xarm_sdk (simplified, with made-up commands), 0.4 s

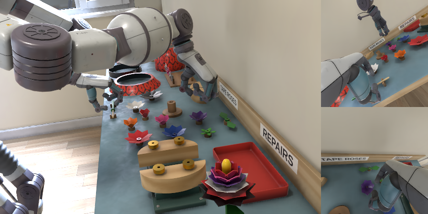R 801 -86 98, -25 18 -95, 78 -54 -31, 13, tips 24 33 133, 26 80 135, 9 54 93. L 493 70 36, 31 4 -95, -95 -9 -31, 15, tips 24 -32 134, 26 -81 135, 8 -54 93. Base. Camera 692 -1054 503, -1 92 -40, 99 -3 -10
right.set_servo_cartesian([800.9, -85.9, 98.3, -161.8, -0.2, 55.3])
right.set_gripper_position(96)
right.move_thumb(23.6, 33.0, 133.3)
right.move_index(25.9, 79.6, 135.4)
right.move_middle(8.7, 54.2, 93.0)
left.set_servo_cartesian([493.4, 70.3, 36.2, -162.0, 0.5, -84.5])
left.set_gripper_position(105)
left.move_thumb(24.0, -32.3, 133.6)
left.move_index(26.3, -80.6, 135.4)
left.move_middle(8.4, -54.2, 92.8)
base.move(0.0, 0.0, 0.0)

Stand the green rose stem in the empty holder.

right.set_servo_cartesian([833.9, -56.0, 55.6, -160.2, -0.1, 51.1])
right.set_gripper_position(77)
right.move_thumb(23.6, 34.1, 132.4)
right.move_index(25.9, 77.6, 134.5)
right.move_middle(8.7, 54.2, 92.0)
left.set_servo_cartesian([494.0, 71.0, 32.2, -162.2, 0.4, -84.5])
left.set_gripper_position(71)
left.move_thumb(24.2, -36.8, 133.5)
left.move_index(26.4, -79.8, 135.3)
left.move_middle(8.2, -54.2, 93.0)
base.move(0.0, 0.1, 0.0)
